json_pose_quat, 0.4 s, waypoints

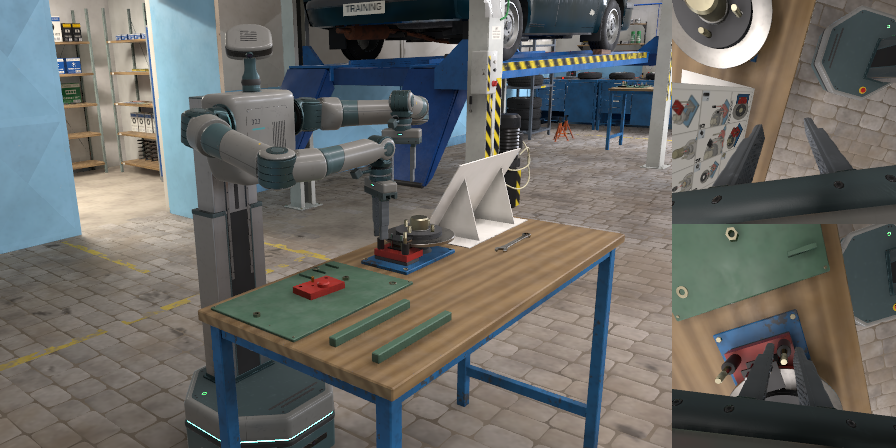R 579 22 83, 0 0 -100, -90 44 0, 30. L 443 317 190, 0 0 -100, -92 -40 0, 60. Base. Camera 1704 -1426 621, -65 72 -27, 75 66 -3
{"right": {"position": [0.579, 0.022, 0.083], "rotation": [0.000, -0.529, 0.849, 0.001], "gripper": 0.030}, "left": {"position": [0.443, 0.317, 0.190], "rotation": [0.002, -0.836, 0.549, -0.001], "gripper": 0.060}, "base": [0.000, 0.000, 0.000]}

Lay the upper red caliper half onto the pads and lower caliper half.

{"right": {"position": [0.584, -0.037, 0.146], "rotation": [0.001, -0.426, 0.905, 0.000]}, "left": {"position": [0.443, 0.318, 0.190], "rotation": [0.008, -0.835, 0.550, -0.005]}}
